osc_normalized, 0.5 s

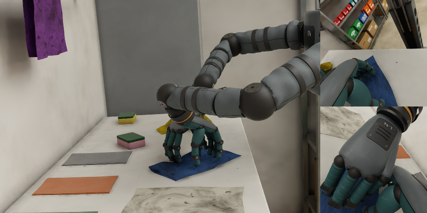R 464 15 16, -4 6 -100, 71 70 1, 64, tips 15 7 124, 21 86 125, 4 86 125, -12 87 122, -28 89 109. L 408 68 25, -2 -2 -100, 68 73 -3, 63, tips 15 -9 124, 21 -87 125, 4 -86 125, -13 -87 122, -27 -89 109. Camera 380 1201 401, 13 -97 -19, -99 -11 -8

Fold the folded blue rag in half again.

[0.000, 0.000, 0.000, 0.000, 0.000, 0.000, -0.34, 0.000, 0.000, 0.000, 0.000, 0.000, 0.000, 0.000, 0.000, 0.000, 0.000, 0.000, 0.000, 0.000, 0.000, 0.000, 0.052, 0.057, -0.051, 0.005, -0.003, -0.051, -0.33, 0.000, 0.000, 0.000, 0.000, 0.000, 0.000, 0.000, 0.000, 0.000, 0.000, 0.000, 0.000, 0.000, 0.000, 0.000]
